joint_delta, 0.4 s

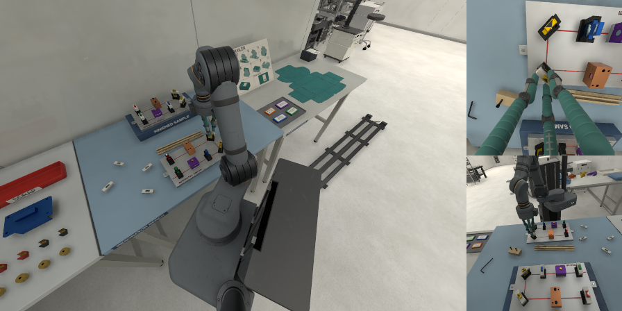R joints 92 -49 20 106 -17 63 -77, 304 -392 74, 0 -1 -100, -28 96 -1, 25. Torso joints 701. Base. Camera -32 101 665, 22 -54 -81, -92 -38 0

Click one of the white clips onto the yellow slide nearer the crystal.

R501499507507505483508492
